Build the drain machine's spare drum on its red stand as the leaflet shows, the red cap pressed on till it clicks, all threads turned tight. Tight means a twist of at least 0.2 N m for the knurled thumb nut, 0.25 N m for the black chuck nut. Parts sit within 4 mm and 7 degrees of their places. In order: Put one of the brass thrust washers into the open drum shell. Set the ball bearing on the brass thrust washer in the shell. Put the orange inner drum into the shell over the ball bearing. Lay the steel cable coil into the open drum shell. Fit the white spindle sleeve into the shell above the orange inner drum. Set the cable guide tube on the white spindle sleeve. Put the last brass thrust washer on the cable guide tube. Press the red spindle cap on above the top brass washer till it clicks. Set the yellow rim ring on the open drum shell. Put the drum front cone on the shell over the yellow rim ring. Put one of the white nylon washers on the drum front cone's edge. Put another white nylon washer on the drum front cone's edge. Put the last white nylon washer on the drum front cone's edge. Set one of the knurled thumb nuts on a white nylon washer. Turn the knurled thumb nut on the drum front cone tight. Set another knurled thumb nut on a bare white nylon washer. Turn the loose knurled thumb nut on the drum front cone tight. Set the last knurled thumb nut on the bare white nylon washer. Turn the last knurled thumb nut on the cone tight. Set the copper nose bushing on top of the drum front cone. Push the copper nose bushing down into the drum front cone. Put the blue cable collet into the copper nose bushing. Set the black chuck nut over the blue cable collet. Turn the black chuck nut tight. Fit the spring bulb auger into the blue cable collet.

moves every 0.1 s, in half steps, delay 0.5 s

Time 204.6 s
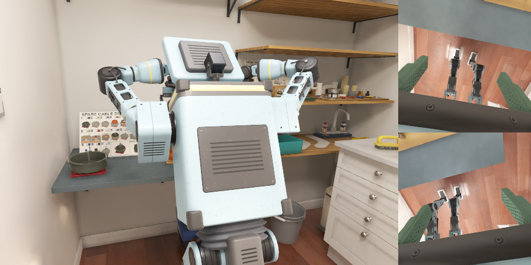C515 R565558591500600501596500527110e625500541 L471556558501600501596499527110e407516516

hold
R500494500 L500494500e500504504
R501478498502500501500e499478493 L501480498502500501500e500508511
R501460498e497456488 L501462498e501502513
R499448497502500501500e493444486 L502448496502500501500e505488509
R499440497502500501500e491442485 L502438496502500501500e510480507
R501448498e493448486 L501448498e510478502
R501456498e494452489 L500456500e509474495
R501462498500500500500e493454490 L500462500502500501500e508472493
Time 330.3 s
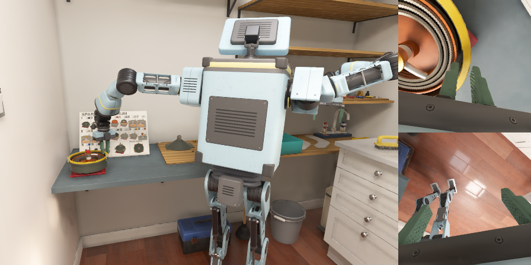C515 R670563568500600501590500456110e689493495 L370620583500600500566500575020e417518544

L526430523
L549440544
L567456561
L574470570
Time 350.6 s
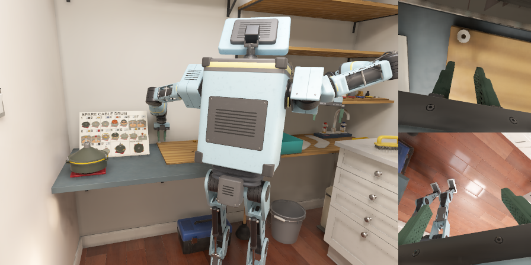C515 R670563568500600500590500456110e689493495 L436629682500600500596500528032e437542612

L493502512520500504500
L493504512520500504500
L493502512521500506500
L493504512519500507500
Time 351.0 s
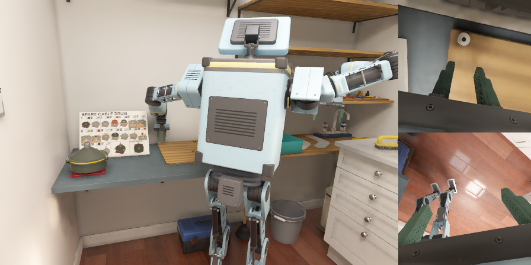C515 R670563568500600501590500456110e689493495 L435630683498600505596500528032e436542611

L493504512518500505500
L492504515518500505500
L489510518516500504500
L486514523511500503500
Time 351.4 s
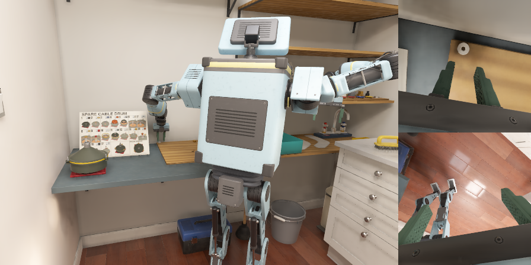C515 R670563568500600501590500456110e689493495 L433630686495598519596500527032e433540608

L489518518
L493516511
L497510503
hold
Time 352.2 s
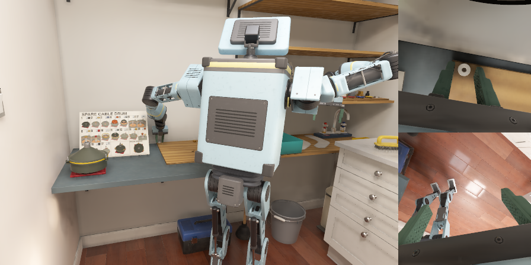C515 R670563568500600501590500456110e689493495 L430635692490593536596500528032e433542608

hold
hold
hold
hold
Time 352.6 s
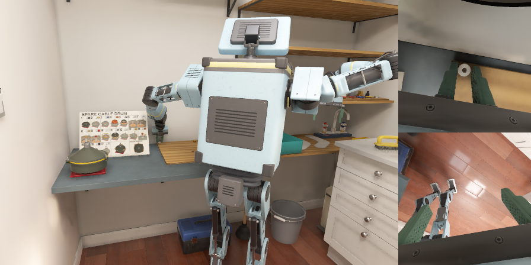C515 R670563568500600501590500456110e689493495 L430635693490593536596500528017e433542608

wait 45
L500502500500500500517
L501504502
hold
hold
L503496495
L507488488
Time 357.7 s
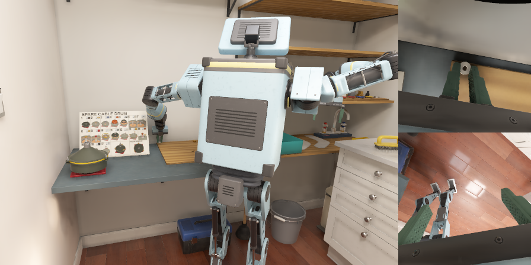C515 R670563568500600501590500456110e689493495 L430635692490593536596500528015e433542608

L513484475
L522490462
L523496459
L517500468
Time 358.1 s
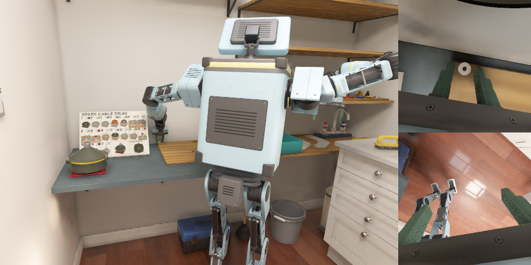C515 R670563568500600501590500456110e689493495 L430635692490593536596500528032e434542608

L511500480
hold
L500498500498500499500
L499494502493500498500
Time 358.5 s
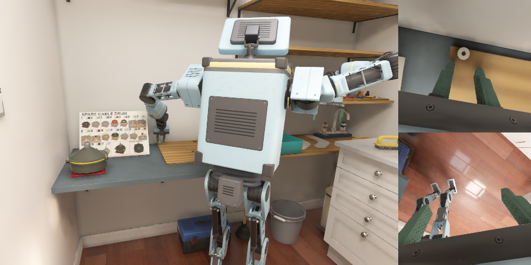C515 R670563568500600501590500456110e689493495 L433632686490593536596500528032e430537605

L499492504489500497500
L501496502484500496500
L500498500482500495500
L501498498479500494500
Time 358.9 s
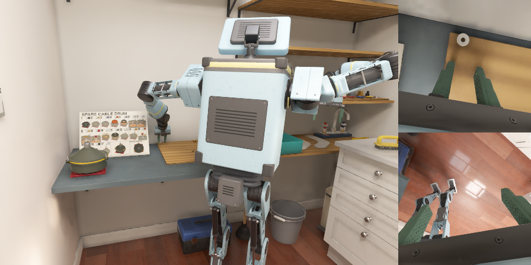C515 R670563568500600501590500456110e689493495 L435632683490593536596500528032e429535603

L501496498479500494500
L501496498479500494500
L500496500480500496500
L499498498480500496500
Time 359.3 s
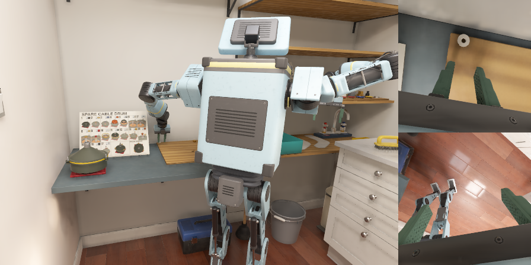C515 R670563568500600501590500456110e689493495 L435631683492596527596500528032e430536604

L502496499484500495500
L500496500489500497500
L502498499493500498500
hold
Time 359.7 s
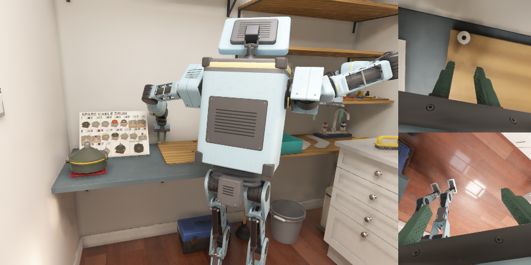C515 R670563568500600501590500456110e689493495 L435630683497599512596500528032e432539608

hold
hold
L492492494
L486486490500502500500
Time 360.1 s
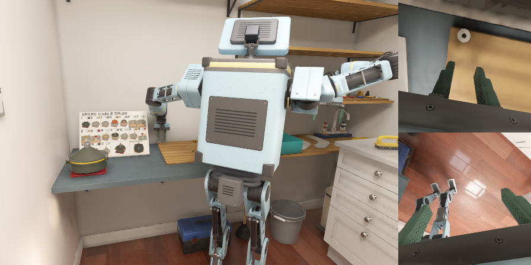C515 R670563568500600501590500456110e689493495 L436630682500600501596500527032e436543612

L489494493
L494508495
L498510499
hold
L500500500
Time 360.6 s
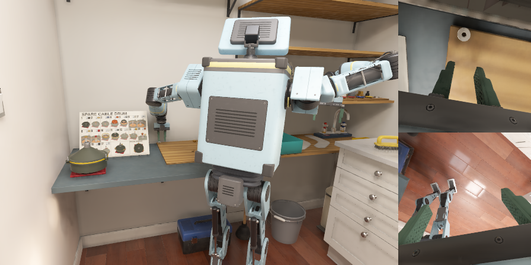C515 R670563568500600501590500456110e689493495 L435629682500600500596500527032e436543611

hold
L500500500501500502500
L497502505505500503500
L497502511509500503500
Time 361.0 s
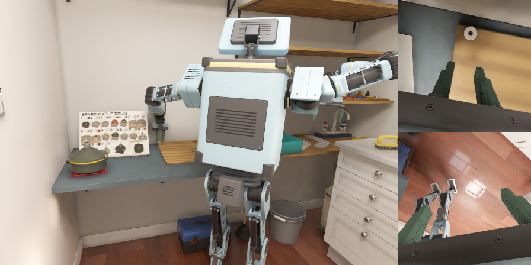C515 R670563568500600501590500456110e689493495 L433629681500600500596500526032e435542611

L496504514514500504500
L496504514518500505500
L496504514520500504500
L496502514520500504500
L496502514520500504500
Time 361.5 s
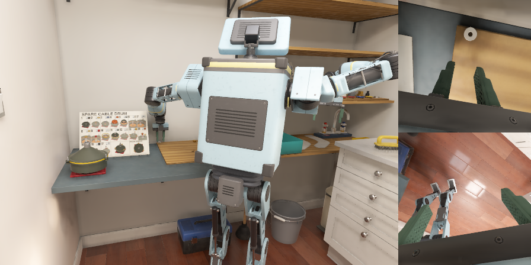C515 R670563568500600501590500456110e689493495 L433630681499600502596500527032e435542610

L496502516520500504500
L496504516518500505500
L495506516518500505500
L491508524516500504500
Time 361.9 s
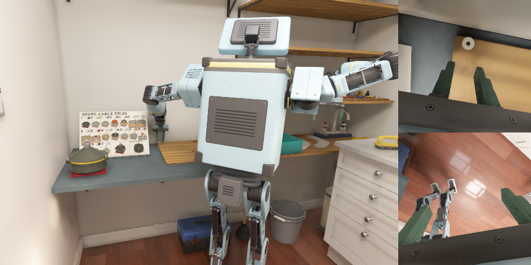C515 R670563568500600501590500456110e689493495 L432630684496599514596500527032e433540608

L490514528509500503500
L494518523
L498518513502500501500
L497510505
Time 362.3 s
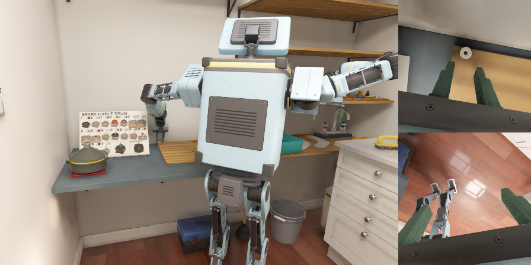C515 R670563568500600501590500456110e689493495 L432631687492596528596500527032e431538606

hold
hold
L500500500500500500483
hold
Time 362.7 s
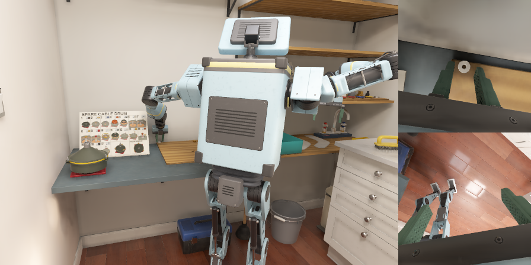C515 R670563568500600501590500456110e689493495 L430634692490593535596500527032e433542608

hold
hold
hold
hold
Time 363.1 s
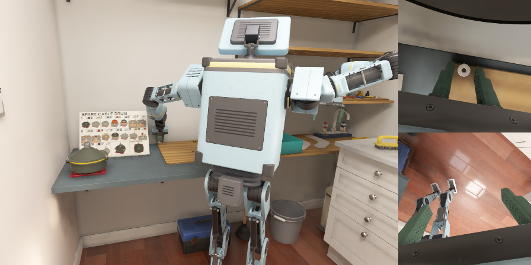C515 R670563568500600501590500456110e689493495 L430635693490593536596500527032e434543608

hold
hold
hold
hold
